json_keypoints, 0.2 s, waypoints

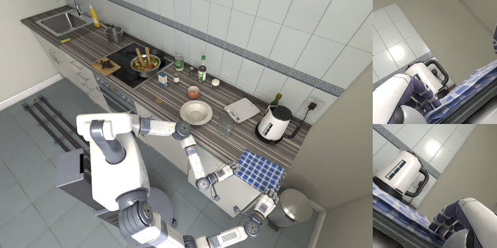R 718 -274 894, 71 42 -57, 49 29 82, 31, tips 15 25 125, 21 71 126, 4 71 125, -13 70 122, -28 71 109. L 621 -108 895, 82 9 -57, -57 -6 -82, 26, tips 16 -28 123, 21 -69 125, 4 -70 125, -13 -68 122, -28 -68 109. Base. Camera 187 -411 1928, 22 57 -80, 94 -34 1
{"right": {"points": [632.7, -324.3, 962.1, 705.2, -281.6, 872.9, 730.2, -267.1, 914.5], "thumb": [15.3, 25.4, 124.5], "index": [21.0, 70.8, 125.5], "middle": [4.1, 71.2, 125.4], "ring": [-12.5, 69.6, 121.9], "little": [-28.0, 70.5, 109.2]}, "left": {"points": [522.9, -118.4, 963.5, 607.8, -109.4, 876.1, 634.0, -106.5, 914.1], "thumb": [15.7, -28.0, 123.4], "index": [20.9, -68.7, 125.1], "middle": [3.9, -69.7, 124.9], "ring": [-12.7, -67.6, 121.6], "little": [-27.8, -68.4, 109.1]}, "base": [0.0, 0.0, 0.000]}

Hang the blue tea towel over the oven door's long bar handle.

{"right": {"points": [632.8, -324.2, 963.3, 708.3, -279.8, 879.2, 726.9, -269.0, 910.0], "thumb": [15.3, 30.3, 124.5], "index": [21.0, 65.8, 125.5], "middle": [4.1, 66.2, 125.4], "ring": [-12.5, 63.6, 121.9], "little": [-28.0, 65.5, 109.2]}, "left": {"points": [523.6, -119.5, 965.6, 611.2, -110.5, 882.1, 631.8, -108.1, 911.9], "thumb": [15.7, -37.0, 121.4], "index": [20.9, -62.7, 124.1], "middle": [3.9, -66.7, 123.9], "ring": [-12.7, -63.9, 121.5], "little": [-27.7, -66.4, 109.1]}, "base": [-0.1, 0.2, 0.000]}
